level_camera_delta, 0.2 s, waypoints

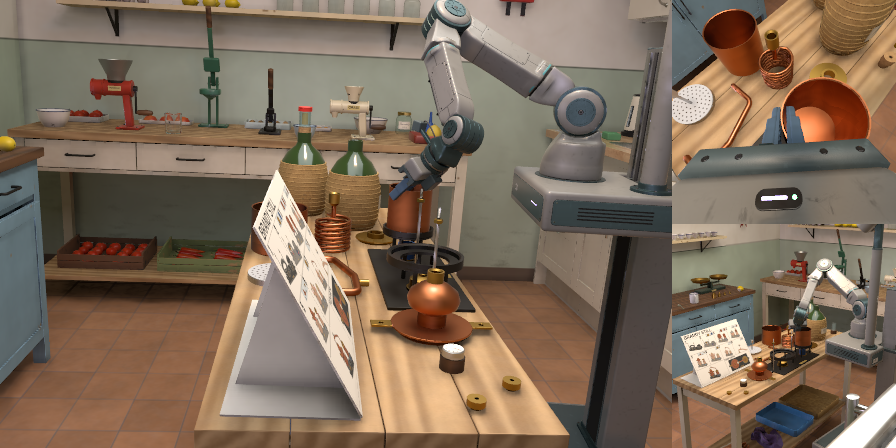R 158 298 1461, -53 70 48, 67 -1 74, 7. Base. Camera 1231, 1 25 97, 100 -5 0

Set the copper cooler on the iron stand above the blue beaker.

R501501500499500500515 B500500500
